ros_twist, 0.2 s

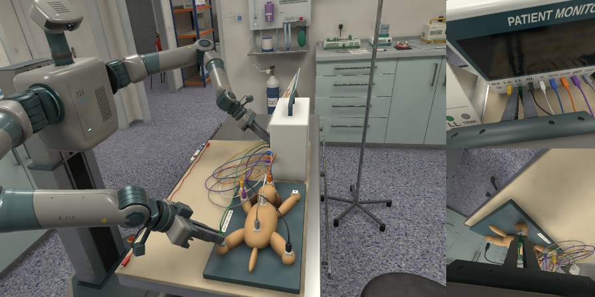R 665 -316 86, 50 50 -71, -71 71 0, 11. L 722 299 73, 70 0 -71, 0 -100 0, 11. Base. Camera 899 -872 641, -29 85 -44, 96 27 -10

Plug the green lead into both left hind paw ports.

right_twist: {linear: {x: 0.001, y: 0.000, z: -0.012}, angular: {x: 0.00, y: 0.00, z: 0.00}}
right_gripper: {position: 0.000}
left_twist: {linear: {x: 0.010, y: -0.002, z: 0.003}, angular: {x: 0.00, y: 0.00, z: 0.00}}
left_gripper: {position: 0.000}
cmd_vel: {linear: {x: 0.000, y: 0.000}, angular: {z: 0.00}}
